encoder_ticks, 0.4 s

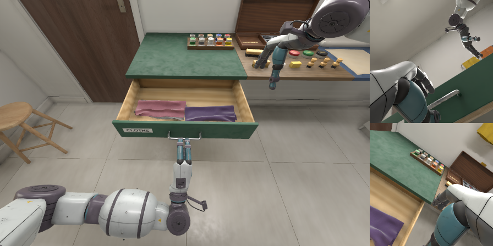R joints 136 67 -94 117 -113 71 -126, 735 -304 922, -2 0 -100, 100 0 -2, 119, tips 21 -13 152, 30 130 154, 6 130 154. L joints 66 35 -98 119 -93 -98 96, 525 6 711, 99 0 -15, -15 -1 -99, 43, tips 21 -26 153, 30 -90 155, 6 -90 155. Torso joints 280. Base. Camera 253 1 1222, 62 1 -79, 2 -100 0
3594,2815,980,3385,763,2850,618,119,21,-13,152,30,130,154,6,130,154,2800,2448,929,3403,994,938,3143,43,21,-26,153,30,-90,155,6,-90,155,280,0,0,2048

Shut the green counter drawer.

3594,2815,980,3385,763,2850,618,119,21,-13,152,30,130,154,6,130,154,2806,2448,938,3397,1006,946,3150,44,21,-26,153,30,-90,155,6,-90,155,280,0,0,2048
